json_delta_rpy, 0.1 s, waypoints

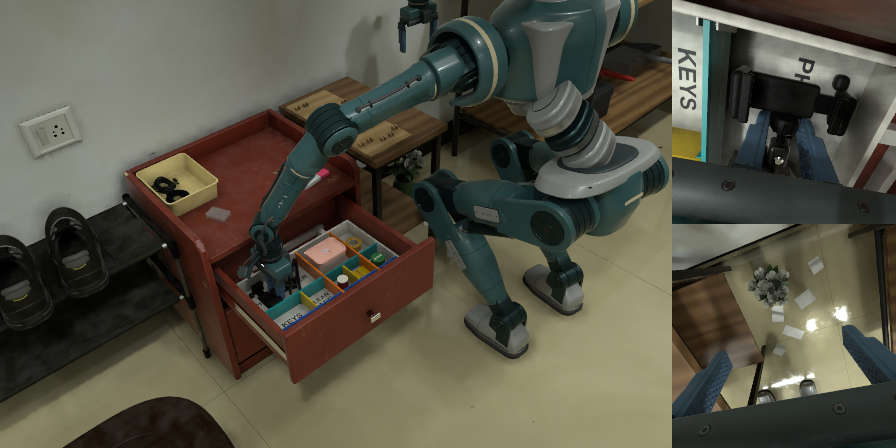R 604 -130 598, -1 0 -100, -1 -100 0, 110. L 185 669 319, 0 1 -100, 100 9 0, 28. Base. Camera -805 1071 1386, 66 -40 -64, -56 -83 -7

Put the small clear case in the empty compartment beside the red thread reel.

{"right": {"position": {"x": 0.0, "y": -0.2, "z": 0.1}, "rotation": {"roll": 0.2, "pitch": -0.3, "yaw": 0.3}}, "left": {"position": {"x": 0.0, "y": 0.0, "z": 2.0}, "rotation": {"roll": 0.2, "pitch": 0.0, "yaw": -0.8}}, "base": {"forward": -0.4, "left": 0.0, "turn_left": 0.0}}
